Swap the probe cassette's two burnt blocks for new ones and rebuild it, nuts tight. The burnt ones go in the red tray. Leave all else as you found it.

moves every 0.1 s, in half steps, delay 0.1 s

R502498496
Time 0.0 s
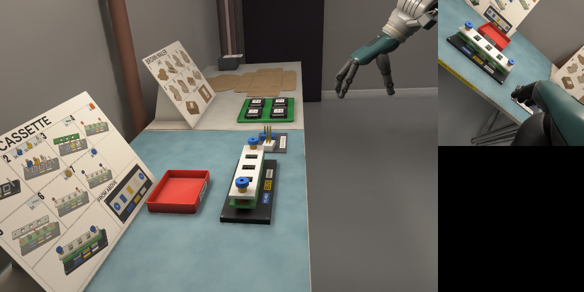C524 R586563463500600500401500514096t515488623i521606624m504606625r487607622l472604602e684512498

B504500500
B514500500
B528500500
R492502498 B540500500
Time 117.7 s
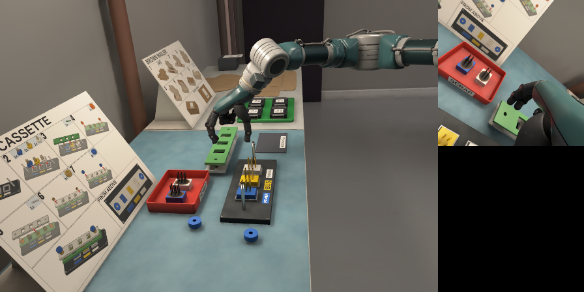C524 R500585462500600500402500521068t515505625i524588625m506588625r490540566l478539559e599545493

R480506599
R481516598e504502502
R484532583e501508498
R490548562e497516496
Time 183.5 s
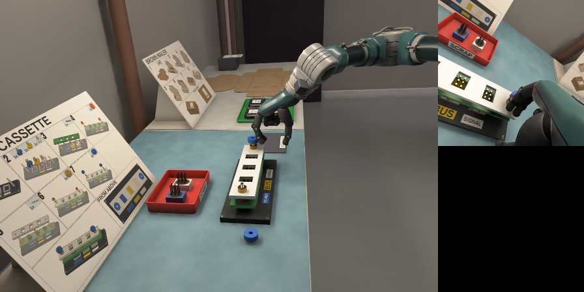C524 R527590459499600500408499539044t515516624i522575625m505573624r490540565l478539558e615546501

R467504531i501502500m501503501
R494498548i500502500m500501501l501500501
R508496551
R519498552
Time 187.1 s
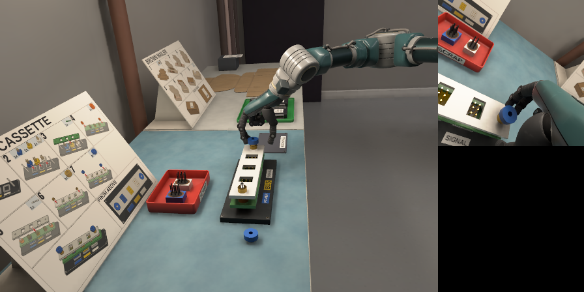C524 R520591468500600500407500537048t515516624i525582626m506576625r490540566l479539560e616546501

R547500472i498490499m500503501
R532500431i500489499
R499498412i501491499e454504484
R459500420i502499500
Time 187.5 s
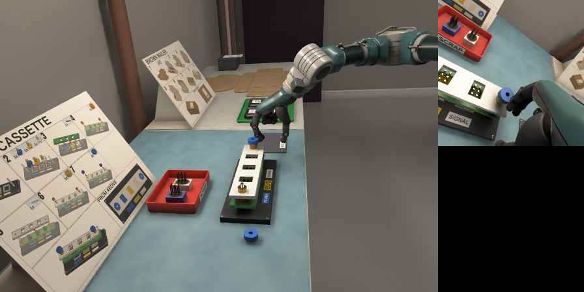C524 R528591466500600500408500539044t515516624i522573625m506576626r490540566l479539560e620546502

R434504457i501503501m501505501
R428506505i501505501m501504500
R452498543m501501500
R487494563
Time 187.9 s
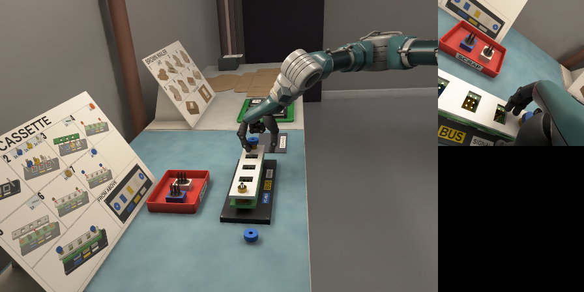C524 R516592456501600500407501538045t515516625i524575625m506577626r490540566l479539560e607548497

R508494555
R508496529
R503498504
hold
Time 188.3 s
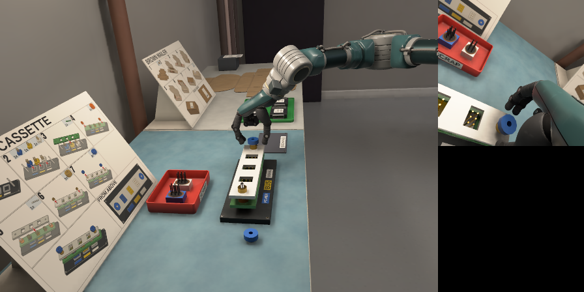C524 R515591467500600500407500538046t515516625i524577625m507578626r490540566l479539560e611547499

hold
hold
R503486499
R501472498
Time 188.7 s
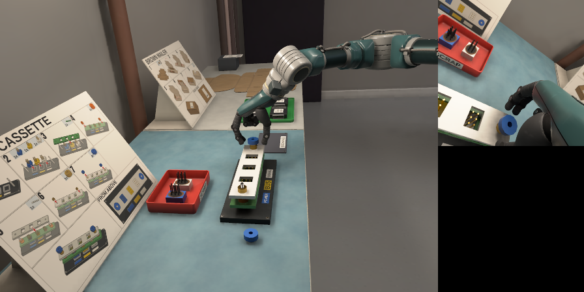C524 R515591467500600500407500537046t515516625i524577625m507578626r490540566l479539560e611547499

R501458498
R502452492t500503500i500498500m500497500
R499456466500494500500t501506499m500497499e485482495
R495470433500486500500t500502500m500498500
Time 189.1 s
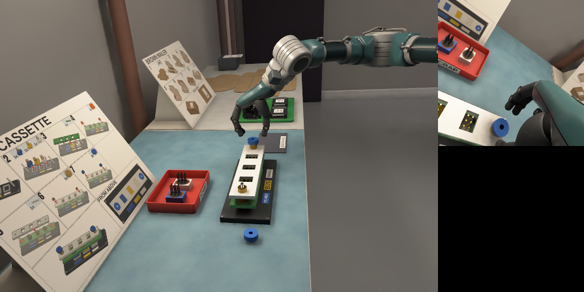C524 R515584467500600500407500538045t515516625i524576625m507577626r490540566l479539560e611545499

R490490406502482501500
R490504395500480500500
R491512391500478500500
R491512391500478500500
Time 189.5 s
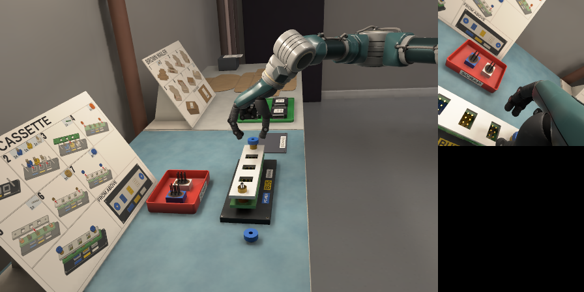C524 R513581450500600500404500526041t515519624i524575625m507575626r490540566l479539560e602544495

R491512391500478500500
R491512391500478500500e448506456
R491512391500478500500e448504452
R492512389499478502500e448506448
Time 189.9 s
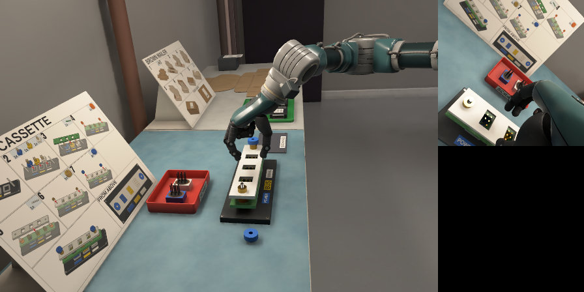C524 R510584428500600500401500511041t515518624i524575625m507575626r490540566l479539560e591547486

R492514389500478500500e448510443
R491514391500478500500e452512443
R490526399499480502500e459516444
R492544411499484502500
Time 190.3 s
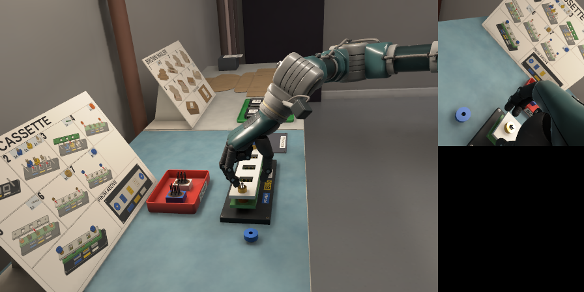C524 R508587405500600501400500495041t515518624i524575625m507575626r490540566l479539560e580548475

R497564443500490500500
R500572473
R504562493497498501500
R503542499
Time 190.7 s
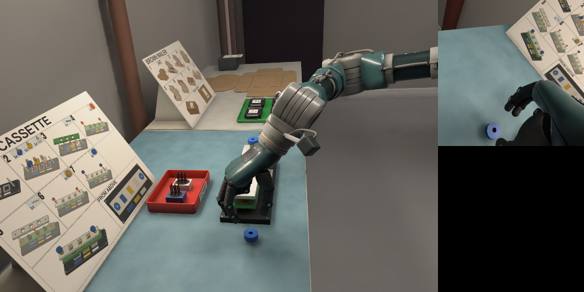C524 R506599392500600501401500487041t515518624i524575625m507575626r490540566l479539560e575554466

R503520499
hold
hold
R501498498
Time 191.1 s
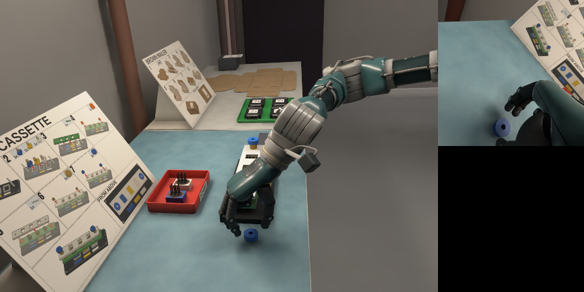C524 R506605392500600500401500486041t515518624i524575625m507575626r490540566l479539560e576558467

hold
hold
R501498498
hold
R501498498
R501498498
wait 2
R503510499
R503520499
R503524499
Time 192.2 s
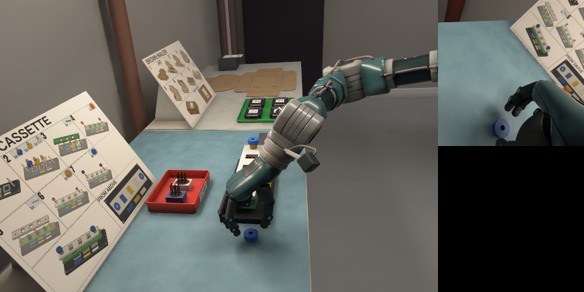C524 R506605393500600499401500486041t515518624i524575625m507575626r490540566l479539560e576558467

R503518499t500503500i500497500m500497500
R503512499t500505500i500495500m500494500
R503506499t500505500i500495500
Rt500505500i500495500m500494500
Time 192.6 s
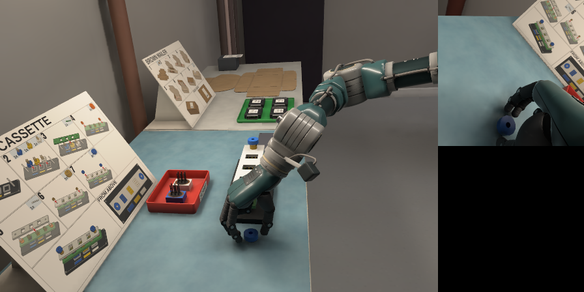C524 R506609393500600499401500486036t515521625i524572625m507572626r490540566l479539560e577560467

Rt500505500i500495500m500494500
Rt500505500i500495500m500494500
Rt500505500i500495500m500494500
Rt500500499i500495500m500499499
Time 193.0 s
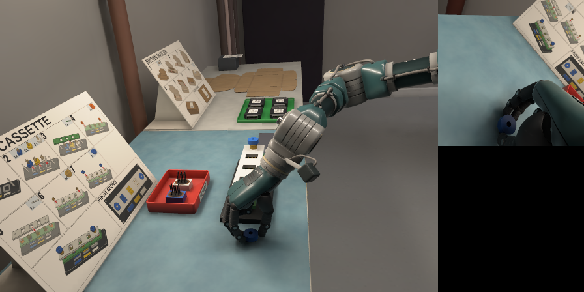C524 R506609393500600499401500486025t515526625i524566625m507565626r490540566l479539560e577560467

Rt500505499i500498500m500497499
Rt501513497i499497499m499494498r500500498l500500498
Rt502519496i499495498m499492497r500500497
R501496498t501514496r500500497l501500497
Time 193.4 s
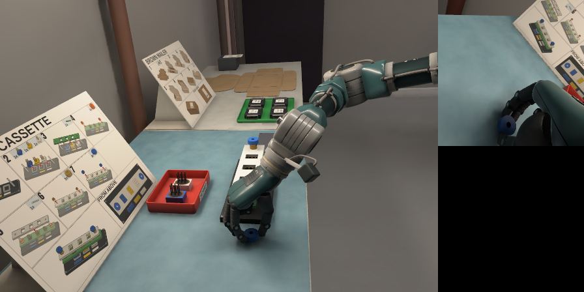C524 R506609393500600499401500486023t515526625i524564626m507564626r490540566l479539559e577560467

R501478498t501513497r500500497e494482499
R501458498r500500497l501500498
R503438499r500500497l500500498
R502426501502498501500
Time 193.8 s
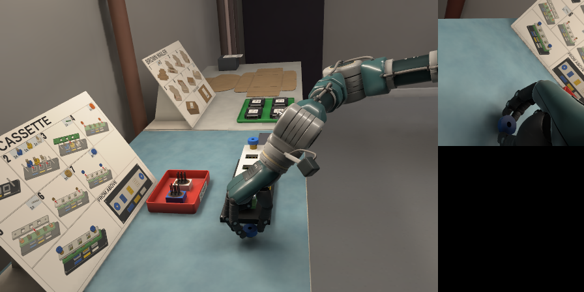C524 R506605393500600499401500486022t515527625i524564625m506564626r490540562l479539556e576557467

R499416511503494499500m500493497r500500497l500500498
R498416526501490498500
R495434551500480500500r500501497l500501498
R491460572500472500500e536476553
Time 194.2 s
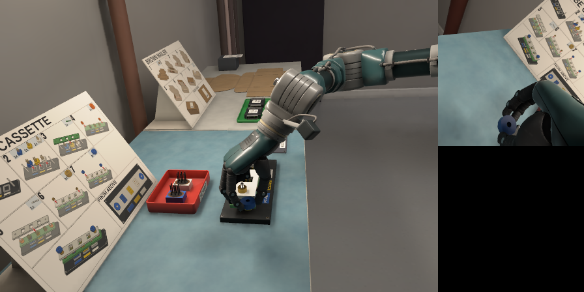C524 R506589396500600500402500482022t515527625i524564625m506564626r490540559l479540553e576550469

R492486576500472500500t501514496l500501499
R492502565500476500500r499501499l500501499
R497514543500482500500t501516496i499494498m500492497
R497516523500488500500t501517495i498493497m500491496r500502499l500501499
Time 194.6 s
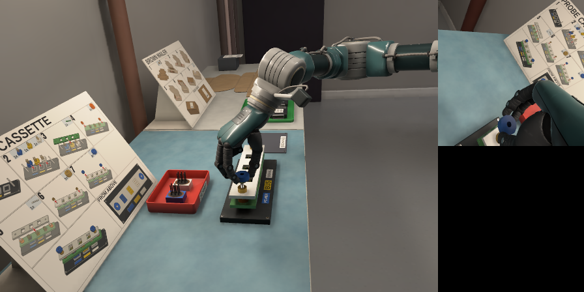C524 R504585411500600500407500464022t515527624i524564625m506564626r490541557l478541552e584547479

R500512509t500512496i499495498m500493497
Rt500512497
hold
Rt501513497i499495499
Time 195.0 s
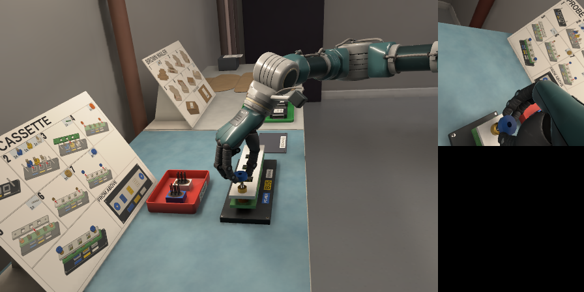C524 R504587414500600500409500459022t515527624i524564625m507564625r490543556l478542551e586548481

hold
hold
R504500497
R504502496
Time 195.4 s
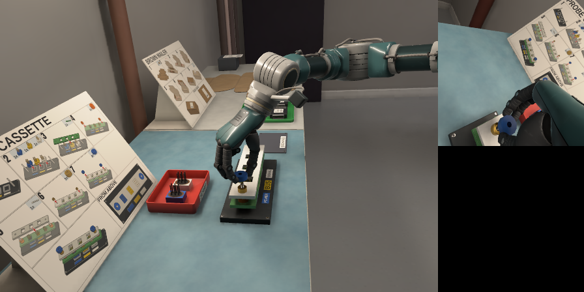C524 R504587414500600500409500459022t515527624i524564625m507564625r490543556l478542551e586548481

R506506496
R504508497
R503510499
R501512498
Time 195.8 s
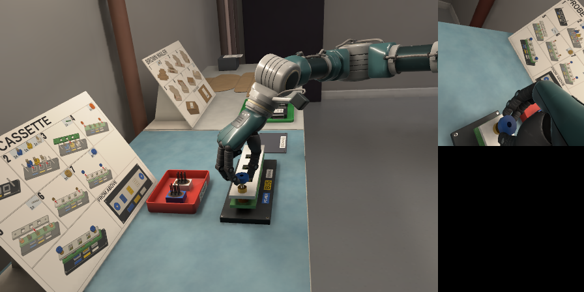C524 R504588414500600500409500459022t515527624i524564625m507564625r490543556l478542551e586549481

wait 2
Rt502514497
Rt501513497
R501502498
R502502496
hold
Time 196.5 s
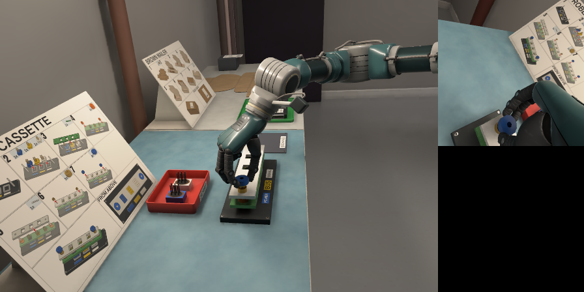C524 R504590414500600500409500460022t515527624i524563625m507564625r490543556l478542551e586550481

Rt502515496i499494499m499492498
Rt502517495i499494498m499492497
Rt502518495i499493498m499491497
R503502499500506500500
R503502499500532500500t502518495m500491497
R501502498500560500500
R502502496500574500500
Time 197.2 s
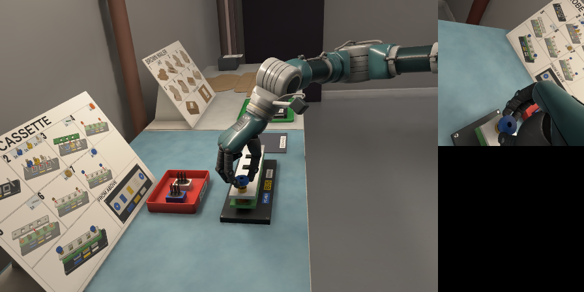C524 R504590414500600500405500467021t515528624i524563625m506564626r490543556l478542551e586550481

R502502496502576501500e471498468
R502502496502576501500
R503502499500570500500t502513497i499495499m500493498
R503500499501544498500t501504499i500499499m500498499
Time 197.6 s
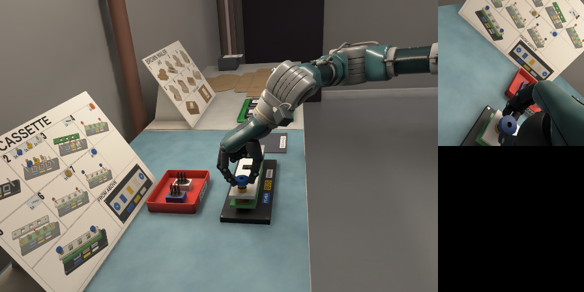C524 R504590414499600500402499519021t514528624i524563625m506564626r490543556l478542551e580550475

Rt500499500i500501500m500501500
Rt500499500i500501500m500501500
R506500496t500498500i500502500m500502500
R518500491t500498500i500502500m500502500
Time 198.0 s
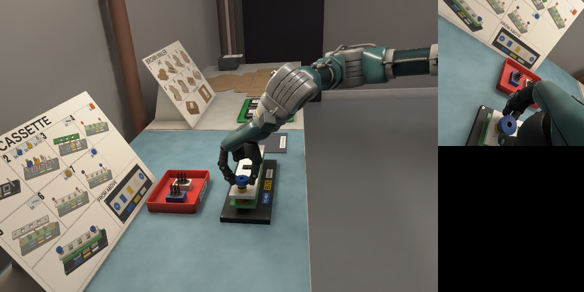C524 R504590414500600500407500538024t514526624i524565625m506566626r490543556l478542551e577550471

R531500491t500494500i500506500m500507500r500499502l500499501
R537502507t501491500i499511500m500510499r500498504l500498504
R540502522i498508499m499507498r500499503l501497504e524496532
R548502517m499503498r500499506l501499505
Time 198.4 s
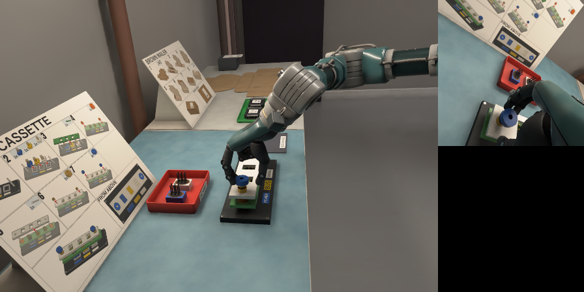C524 R508590414500600500407500538043t514520624i526579626m507578627r490542558l478541552e579550473

R550500493i497495499m500500499
R538502450i498490499m500497500r500499504l500500503
R515500420i500488500
R476500417i502489500r500500502l500500502
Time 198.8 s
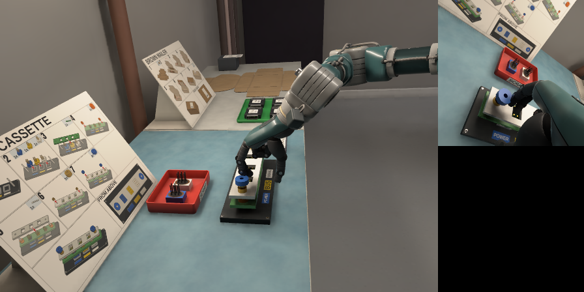C524 R517590415500600501408500540051t515516624i519586624m506579625r490540564l479539557e581550476

R446502447i504497501
R450506493i502500501m502504502
R469502531i502502501m501502501
R491498549e521492535
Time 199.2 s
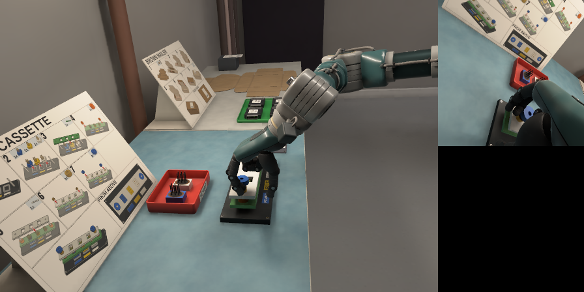C524 R509591403501600501407500538045t515516624i523575625m506577625r490540566l478539559e574551466

R507498550499500502500
R519500552m498497499
R532500543m497493499
R544500519m498494499
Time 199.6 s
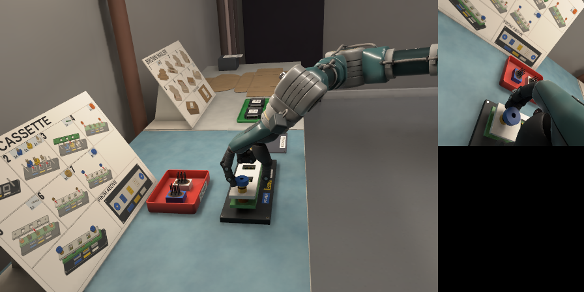C524 R509591413500600500407500537050t515516624i525581626m507581626r490540566l478539559e579550473

R548500488i498491499m500499500
R538500445i499490499
R514500418i500490499
R476500417i501494499e456498440
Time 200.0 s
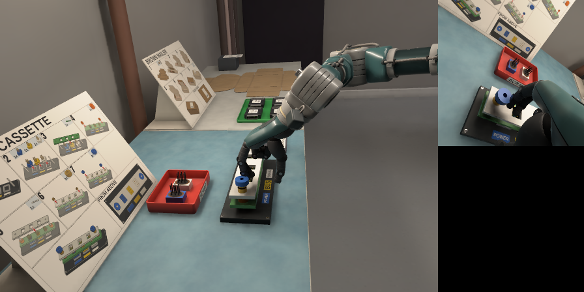C524 R517591415500600500408500539046t515516624i521578625m506577625r490540566l478539559e581551476

R449502450i501501500e466490452
R449506495i501503501m501505501
R470502530i501504501
R491496549m500501500
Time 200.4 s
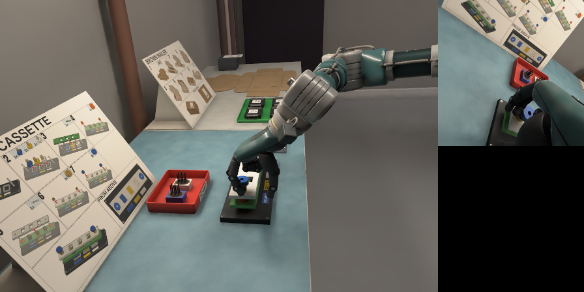C524 R509591403501600501407500538045t515516624i523575625m506577625r490540566l478539559e574550466

R507496550
R518498554m498496499
R533500541m498493499
R544500519m499495499
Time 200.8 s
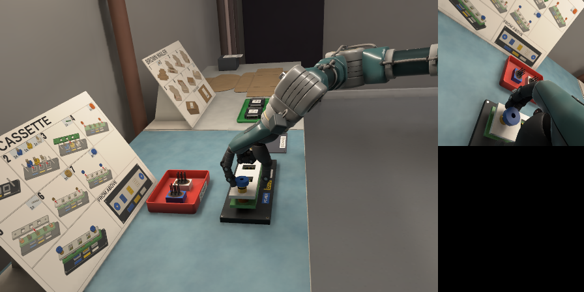C524 R509591413500600500407500537050t515516624i525581626m507581626r490540566l478539559e579550473

R548500488i498492500m500499500
R538500445i499490499
R516500417i500489499m500501500e463500453
R477500415i502493499m500501500
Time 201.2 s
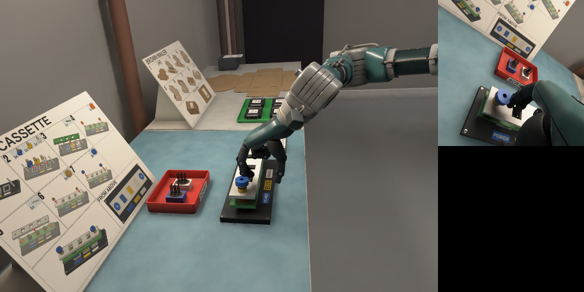C524 R517591415500600500408500540047t515516624i520579625m506576625r490540566l478539559e582551476

R447502449i501501500
R450506498i501503501
R471502532i501504501
R492498547
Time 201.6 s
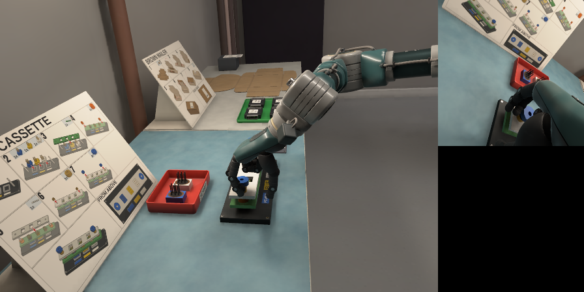C524 R509591403500600501407500538045t515516624i523575625m506577625r490540566l478539559e574551466

R504498546
R507500535m498497500
Rm498494500
Rm499494499
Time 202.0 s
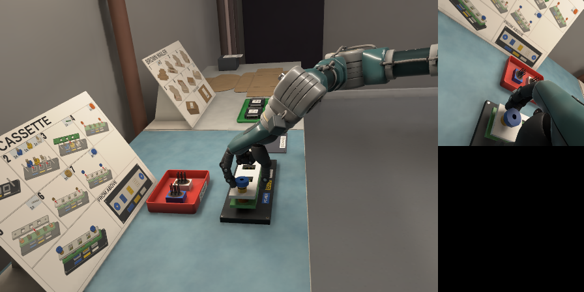C524 R508591412500600500407500537049t515516624i524578626m507581626r490540566l478539559e578551472

hold
R507500499i499497500m500495499
R517500515m500494499
R530500526i499496499
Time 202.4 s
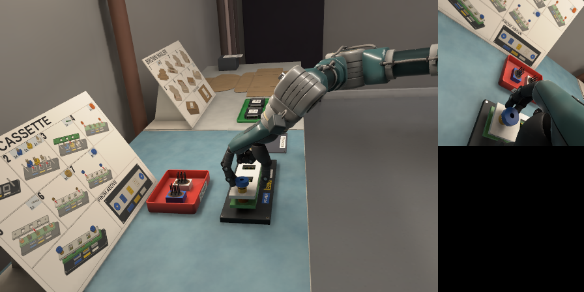C524 R508591413500600500407500538048t515516624i524579626m506579626r490540566l478539559e578551472

R543500517e522496528
R549500491i498490499m500501500
R540500446i499488499m500503500
R516500417i501488499
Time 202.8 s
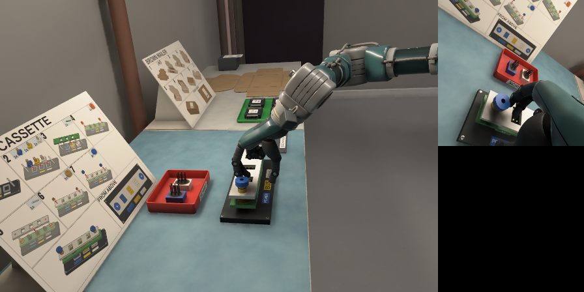C524 R515591417500600500408500539048t515516624i522583625m506574625r490540566l478539559e582550477

R476502417
R449504450i501502501m501502501
R451506496i500505501m502505502
R470502530i500505501m501503501
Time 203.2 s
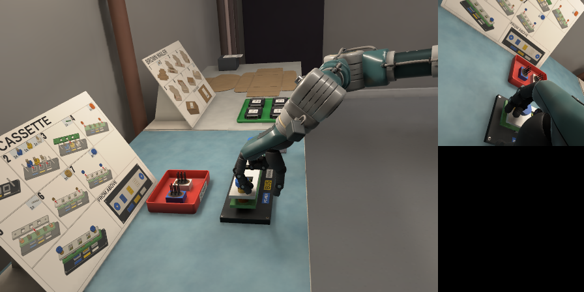C524 R512591403500600501408500538043t515516624i523572625m506575625r490540566l478539559e575551467

R492498547m500501500e520494532
R507498550m499500500e525492539
R520500550m498497499
R532500540m498494499
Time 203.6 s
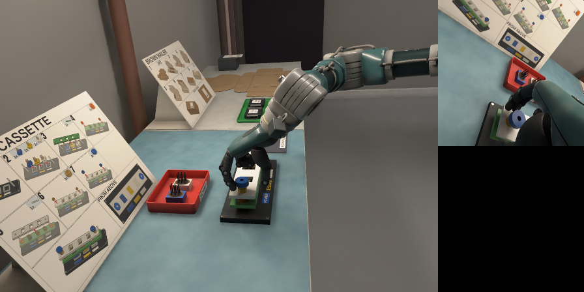C524 R507591411500600500407500537049t515516624i523577626m508583626r490540566l478539559e577550471

R545500518m499495499
R548500488i499492499m500499500
R537500447i499490499
R515500416i501489499
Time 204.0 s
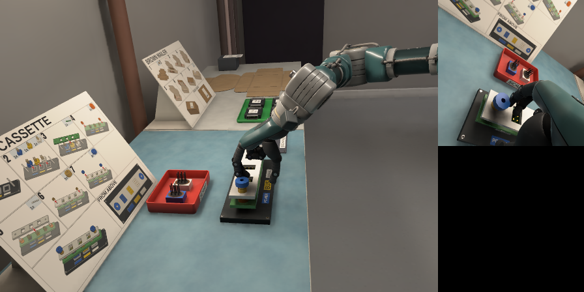C524 R515591417500600500408500539049t515516624i523584626m506576625r490540566l478539559e582551477

R479500407i502492499
R448502434i502500500e461496443
R440508486i501503501m502505501e482492473
R458500531i501504501m501501500
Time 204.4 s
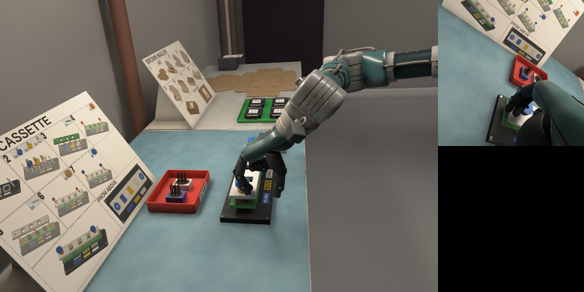C524 R512592402500600501408500538044t515516624i523573624m506576625r490540566l478539559e574552465

R490496556
R511496554
R499498538m499500500
R482498522500492500500m498496500
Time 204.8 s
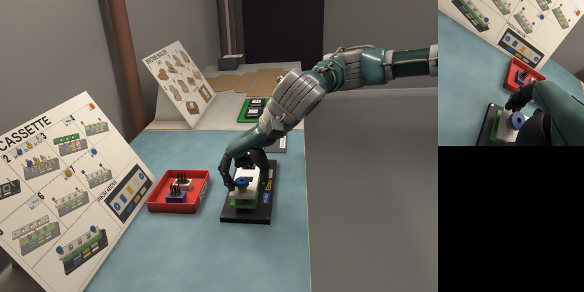C524 R507591410500600500407500537048t515516624i524577625m508581626r490540566l478539559e577551470

R482498505500458500500m499498500
R494500499500426500500e532494543
R503500499500408500500
R505496498500404500500
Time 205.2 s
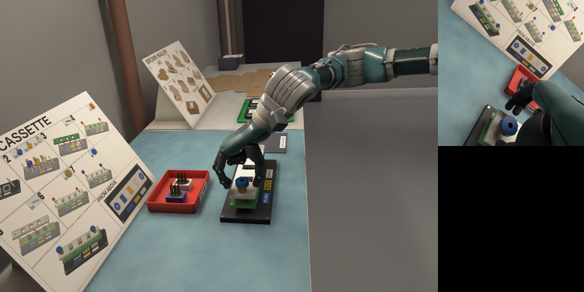C524 R504592414501600500401501511046t515516624i524577625m506577625r490540566l478539559e581550476

R504498497499406502500
R502498496497408501500
R501500498498408499500
R501498498500408500500t500502500i500498500m500498500
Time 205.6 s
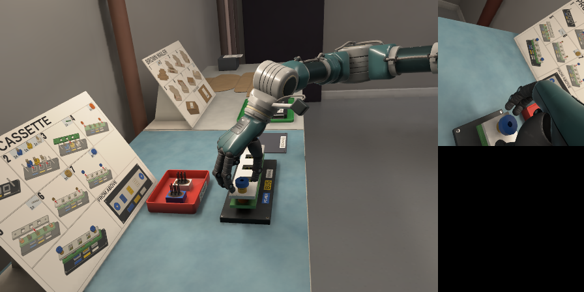C524 R505592414500600501415501447046t515516624i524577625m506577625r490540566l478539559e586550481

R502498496499408502500t500505500i500495500m500495500
R502498496497410501500i500495500m500495500
R502498496497438501500t500504500i500495500m500495500
Rt500504500i500495500m500495500
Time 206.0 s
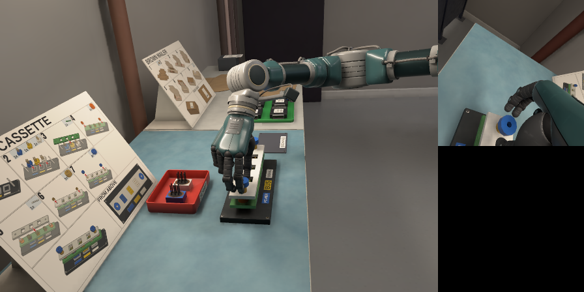C524 R504591414500600500464500407038t515520624i524573625m506573625r490540566l478539559e581553476

Rt500504500i500495500m500495500
Rt500504500i500495500m500495500
Rt500505500i500495500m500495500
Rt500505500i500495500m500495500
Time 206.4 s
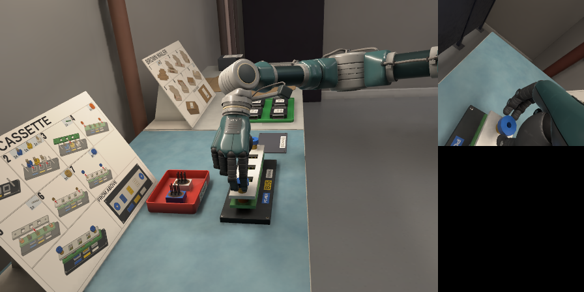C524 R504591414500600499475499403028t515524624i524567625m506567625r490540566l478539559e580553474

Rt500499500i500495500m500495500
Rt500505499i500498499m500498499
Rt501514496i499495498m500495497r500500498l501500499
Rt502522494i498493497m500493496r500500497l501500497
